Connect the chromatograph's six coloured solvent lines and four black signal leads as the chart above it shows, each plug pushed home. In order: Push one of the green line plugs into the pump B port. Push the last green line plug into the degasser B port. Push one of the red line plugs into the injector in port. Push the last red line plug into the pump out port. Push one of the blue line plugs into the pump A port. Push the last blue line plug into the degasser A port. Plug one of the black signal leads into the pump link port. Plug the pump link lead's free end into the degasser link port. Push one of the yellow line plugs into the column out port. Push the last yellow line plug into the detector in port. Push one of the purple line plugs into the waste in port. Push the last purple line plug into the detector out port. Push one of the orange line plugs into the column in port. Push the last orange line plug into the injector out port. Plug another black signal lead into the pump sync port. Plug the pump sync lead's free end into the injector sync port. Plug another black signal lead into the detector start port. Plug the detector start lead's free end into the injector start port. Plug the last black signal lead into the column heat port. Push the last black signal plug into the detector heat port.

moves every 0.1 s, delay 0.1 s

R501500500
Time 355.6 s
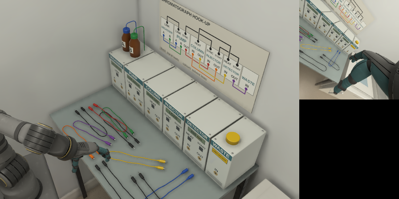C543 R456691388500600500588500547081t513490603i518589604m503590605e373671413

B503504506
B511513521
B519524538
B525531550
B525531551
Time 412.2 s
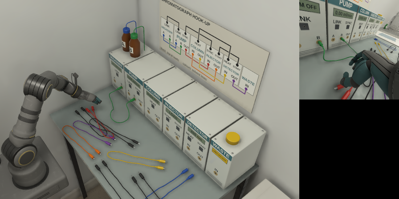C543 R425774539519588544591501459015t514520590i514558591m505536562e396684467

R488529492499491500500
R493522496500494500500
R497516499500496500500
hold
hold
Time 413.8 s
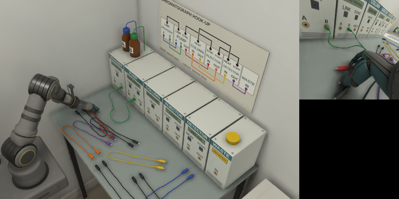C543 R423787542515588545595500469012t516523589i514558591m505536562e399690474

R501509505500493500500t497497503
R501508503500486500500t495497503
R501507501499480499500t494496502
R501506499499477499500t492497502
R501505497499476499500
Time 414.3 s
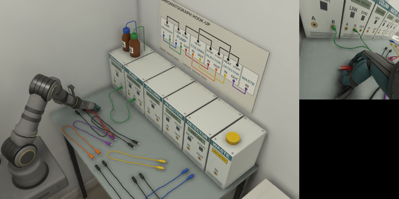C543 R423788544507588547599501484015t519520591i514558591m505536562e400689472

R500505497499476499500t490499501
R501506496499476499500t489500500
R500504499500475499500t491500499
R501502498500475499500t493502499
R501502498500476500500
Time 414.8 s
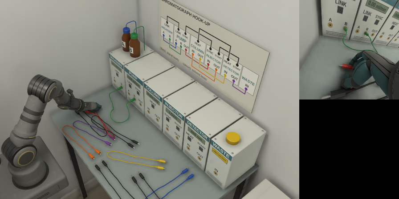C543 R422789544492588546599500516016t511519591i514558591m505536562e401687468

R501502498500483500500
Rt498501500
R501502498t498500500
Rt499500500
hold
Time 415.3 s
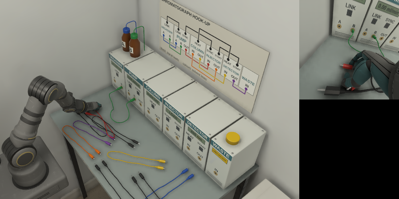C543 R422789543485588545595501530014t512521590i514558591m505536562e403686466

Rt499499501
Rt500499501
hold
Rt501502501i500497500
Rt502504500i501495500
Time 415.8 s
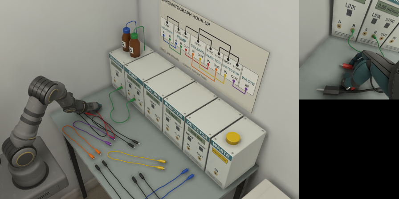C543 R422789543485588545595501530014t513521590i514558591m505536562e403686465

hold
Rt501504500i500495500
Ri500495500
Ri500495500
Rt500502500i501495500
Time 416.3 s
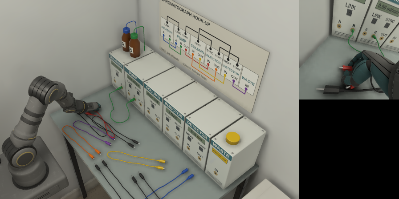C543 R422789543485588545595500530006t515525590i515551592m505536562e403686465

Rt500499500i500499500
Rt500501499i500498499m500500499
Rt500504498i501496497m500500498
Rt500506498i501495497m500500497
R500497500t500504498i501496498
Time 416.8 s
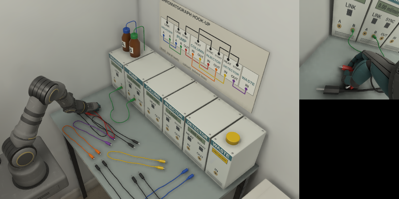C543 R422790543485588545595500530004t515526590i516548590m505536560e403686466

R501493500t500503499i500498500m500500497
R501487500
R501482499t500502500m500500497
R500478499i500497499
R500477499t500503500m500501498
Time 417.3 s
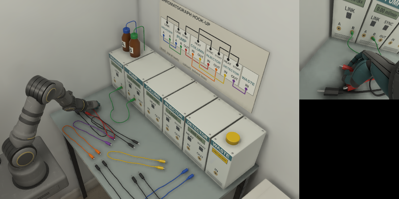C543 R422785543485588545595500530003t515527590i515549591m505536556e400683463

R500482500
hold
hold
hold
hold
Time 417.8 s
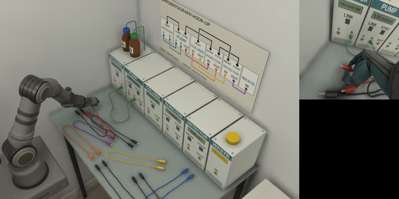C543 R422781543485588545595500530004t514527591i515548591m505537555e397681461

hold
R501494498500500499500t501506498i501494498
R502487497500500497500t501507497i501493497m500500499
R503476494499501493500m500500498
R504465490498502490500
R506452485498504485500
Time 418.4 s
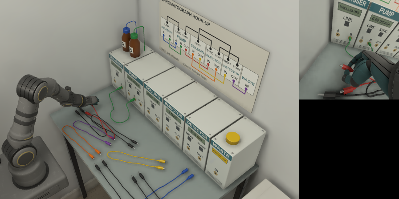C543 R423776542489589545595497530003t515527591i515548592m505537554e393678458

R509441479499505482500
R510435475500507480500t501508497i501493497m500501499
R512433472500508480500t501509496i501492496
R513433470501510481500t501510495i502490495
R513433469501511482500t501512494i502489494
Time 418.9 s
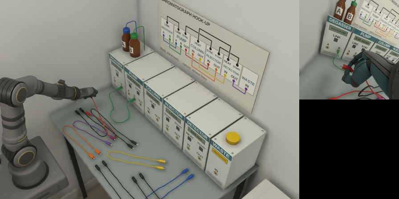C543 R427754534514589544594474523003t515528590i515548592m505538553e377672444

R513433468502512484500t502513494i503488493
R513433469502513485500t502514493i502487492
R512432472503513487500
R511430475505514488500
R509429479506513490500
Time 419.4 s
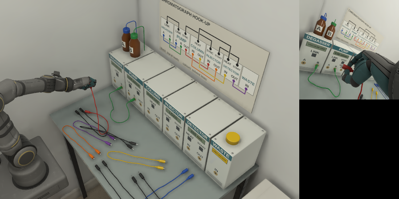C543 R433728523538582543589455507002t515528590i515547592m505538552e365672430

R508428482507513492500
R507427485508512494500
R506427487508511495500t502512494i503488493
R505426489509510497500t502511495i502490494
R504426491509509498500t501507497i501493497
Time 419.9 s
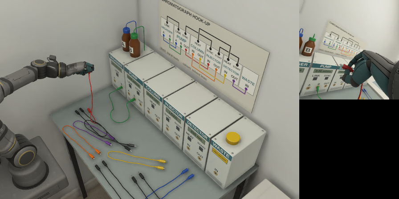C543 R436700516553573543584447488003t515528590i515547592m505538552e360674424

R504426492510507499500t500506497i501494497
R503426494510506500500t501507497i501493496
R503426495511504500500t501509496i502492495
R503427495511502501500t501510495i502490494
R503430496511499502500t501512494i502489493
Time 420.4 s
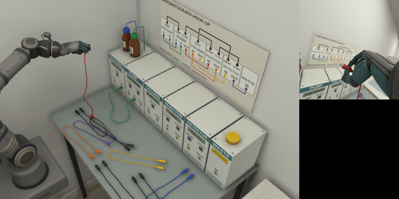C543 R437671514557567548582449474003t516527590i516547592m505538552e362673425

R503436497509497503500t501513494i502488493
R502446498507495503500t501514493i502487492
R502457499505495504500i502487492
R502469499504495503500
R502479500
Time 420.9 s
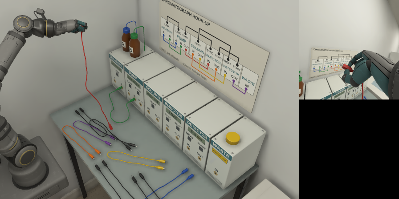C543 R437649513551564557586456472002t515528590i516547592m505538552e367672429

R502487500t502512494i502489493
Rt501508497i501492496
Rt501506498i501494497
hold
hold
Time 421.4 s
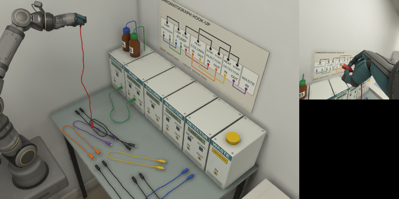C543 R437645514549564559587457474003t516527591i515548592m505538552e368672430

Rt500507497
hold
hold
R502500500
hold
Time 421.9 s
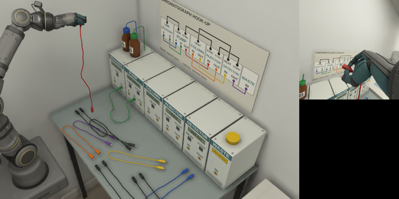C543 R437645514549564559587457474003t516527591i515548592m505538552e368672430

hold
hold
hold
hold
hold
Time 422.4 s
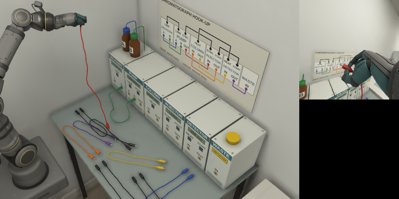C543 R437645514549564559587457474003t516527591i515548592m505538552e368672430

hold
hold
hold
hold
hold
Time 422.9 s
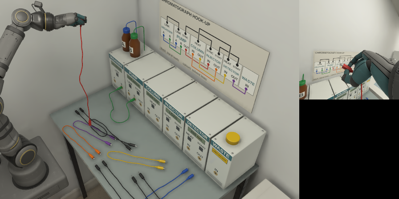C543 R437645514549564559587457474003t516527591i515548592m505538552e368672430

hold
hold
hold
hold
hold
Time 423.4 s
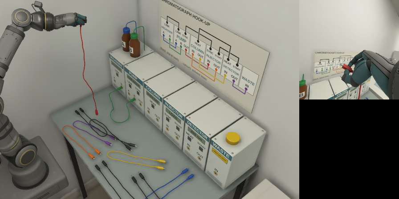C543 R437645514549564559587457474003t516527591i515548592m505538552e368672430

hold
hold
hold
hold
hold
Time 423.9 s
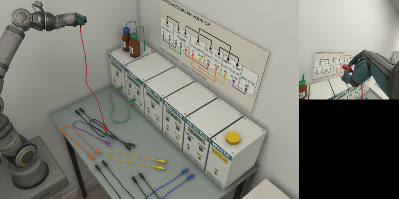C543 R437645514549564559587457474003t516527591i515548592m505538552e368672430

hold
hold
hold
hold
hold
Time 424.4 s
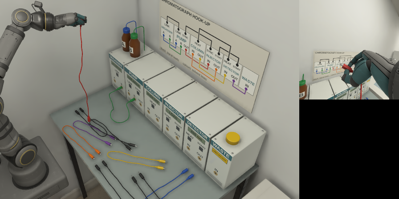C543 R437645514549564559587457474003t516527591i515548592m505538552e368672430

hold
hold
hold
hold
hold
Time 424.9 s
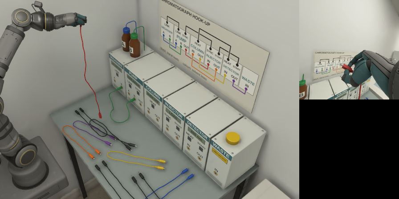C543 R437645514549564559587457474003t516527591i515548592m505538552e368672430

hold
hold
hold
hold
hold
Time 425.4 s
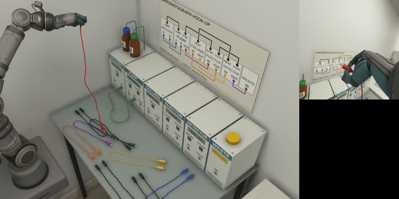C543 R437645514549564559587457474003t516527591i515548592m505538552e368672430

hold
hold
hold
hold
hold
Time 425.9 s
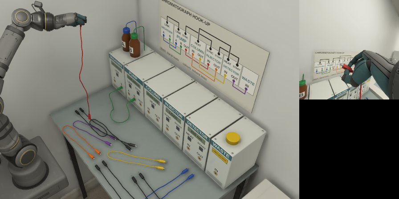C543 R437645514549564559587457474003t516527591i515548592m505538552e368672430

hold
hold
hold
hold
hold
